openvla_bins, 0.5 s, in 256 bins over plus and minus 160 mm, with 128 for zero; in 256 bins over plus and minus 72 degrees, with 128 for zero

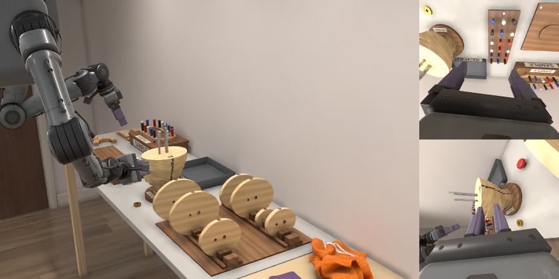R -222 99 1835, 44 1 90, 24 96 -13, 23. L -358 -82 2151, 36 85 39, -33 -27 90, 94. Base. Camera 818, -4 -95 -30

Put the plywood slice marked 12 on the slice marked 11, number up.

137 132 104 96 131 114 64 128 128 128 128 128 128 255 128 128 128
